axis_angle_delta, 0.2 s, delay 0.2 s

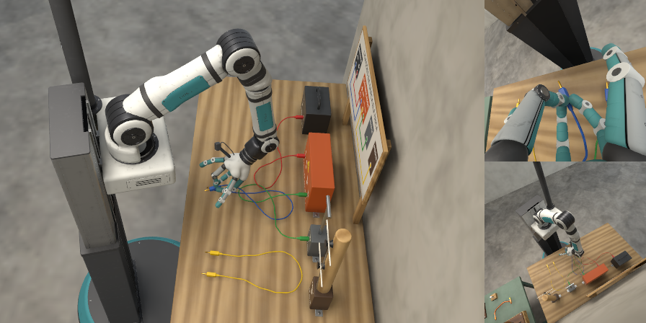R 313 9 124, -68 -9 -72, 72 6 -69, 4, tips 0 -3 137, 89 -29 145, 12 5 142, -12 6 142, -89 -29 145. Base. Camera 85 -1006 1600, 18 59 -79, 97 -24 5

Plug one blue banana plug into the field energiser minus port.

position: 1.3 0.6 1.7; rotation: -0.08 -0.12 0.99 18.1; gripper: 0.0; thumb: 0.0 0.1 -0.1; index: -0.1 0.0 0.0; middle: -1.1 -0.3 -0.5; ring: 1.1 -0.3 -0.5; little: 0.0 0.1 -0.1
